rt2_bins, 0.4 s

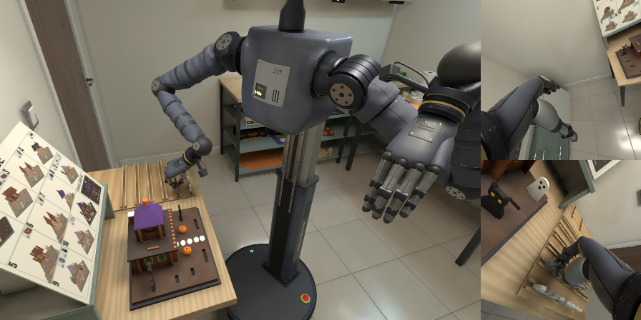R 307 -286 56, -13 -30 -95, 91 -41 0, 2, tips 15 37 124, 24 54 126, 6 55 125, -10 40 61, -21 39 55. L 288 426 448, 0 0 -100, -100 0 0, 96, tips 15 12 123, 21 -106 124, 4 -106 125, -13 -107 122, -28 -104 102. Base. Camera 720 514 731, -58 -61 -54, -73 68 3

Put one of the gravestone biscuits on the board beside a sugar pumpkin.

0 131 138 152 128 128 128 255 128 128 128 128 128 128 128 127 128 128 128 125 127 129 126 128 128 128 128 128 128 0 128 128 128 128 128 128 128 128 128 128 128 128 128 128 128 128 128 128
